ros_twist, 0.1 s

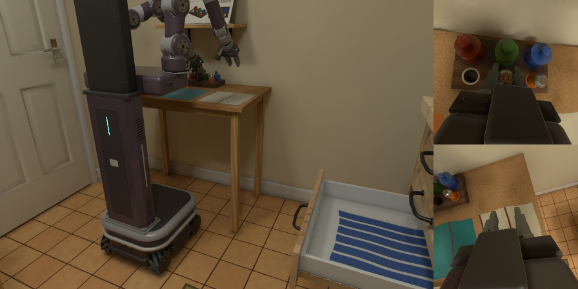R 451 -300 954, 64 -4 -77, -7 -100 -1, 38. L 620 5 862, 65 -5 -76, -7 -100 0, 32. Base. Camera -1068 -939 1167, 83 41 -38, 44 -90 -2

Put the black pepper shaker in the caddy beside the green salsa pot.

right_twist: {linear: {x: 0.000, y: 0.000, z: 0.000}, angular: {x: 0.00, y: 0.00, z: 0.00}}
right_gripper: {position: 0.038}
left_twist: {linear: {x: 0.000, y: 0.000, z: -0.020}, angular: {x: 0.00, y: 0.00, z: 0.00}}
left_gripper: {position: 0.028}
cmd_vel: {linear: {x: 0.000, y: 0.000}, angular: {z: 0.00}}
